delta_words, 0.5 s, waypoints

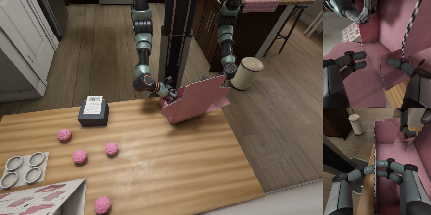R 119 666 585, 73 61 31, 39 0 -92, 0, tips 0 -11 128, 12 4 129, -12 4 129. L 226 639 515, -72 41 -56, 41 90 13, 43, tips 0 31 130, 12 -30 130, -12 -30 130. Base. Camera 1506, 5 81 59, 100 -6 0

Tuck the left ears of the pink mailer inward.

R right 1 down 5 away 1 tipaway 0t500515490i500489494m500492495 L left 17 down 1 near 43 tipnear 8 ccw 7 tipright 2 open 1t500501500i500500500m500500500 B500500500
